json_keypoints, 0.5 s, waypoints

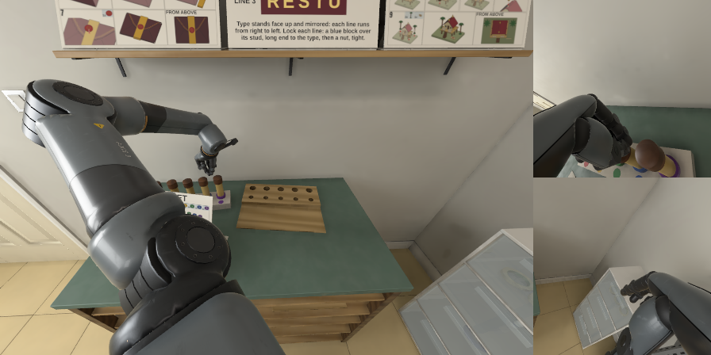R 542 -206 432, 0 0 -100, 100 0 0, 96, tips 17 -13 122, 29 106 123, 6 107 125, -18 107 121. L 303 720 185, 1 0 -100, 18 -98 0, 0, tips 16 -45 121, 24 -51 124, 6 -47 122, -14 -43 56. Base. Head 52 37. Camera 102 68 635, 49 63 -60, 79 -62 0
{"right": {"points": [542.0, -205.6, 551.8, 484.2, -205.5, 431.8, 600.2, -205.6, 431.9], "thumb": [16.8, -12.7, 121.9], "index": [29.1, 106.0, 123.5], "middle": [5.6, 107.0, 124.6], "ring": [-18.0, 106.8, 121.1]}, "left": {"points": [301.8, 719.9, 304.5, 304.4, 710.4, 184.5, 300.8, 730.1, 184.6], "thumb": [16.1, -44.8, 121.5], "index": [23.9, -51.4, 124.3], "middle": [5.6, -47.0, 122.5], "ring": [-13.6, -43.4, 56.4]}, "base": [0.0, 0.0, 0.000], "head": [0.908, 0.647]}

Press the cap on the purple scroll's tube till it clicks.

{"right": {"points": [543.2, -204.9, 550.8, 485.2, -204.7, 430.9, 601.2, -204.9, 430.8]}, "left": {"points": [324.8, 709.6, 272.2, 327.0, 700.1, 152.2, 323.3, 719.8, 152.3], "thumb": [18.5, -59.2, 114.6], "index": [22.8, -42.4, 120.8], "middle": [5.6, -43.0, 120.0], "ring": [-13.6, -43.9, 55.0]}, "base": [-0.1, 0.0, 0.000]}
